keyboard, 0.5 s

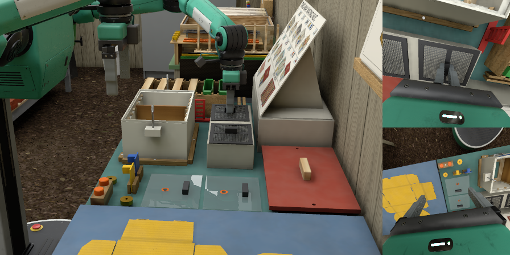R -147 277 975, 0 100 0, 8 0 100, 110. L 115 479 1384, 0 100 0, 6 0 100, 11. Base. Camera 1344, 0 36 93, 100 0 0

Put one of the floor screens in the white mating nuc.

R> d20 f12 w20 x37 L> a5 r29 q6 x11
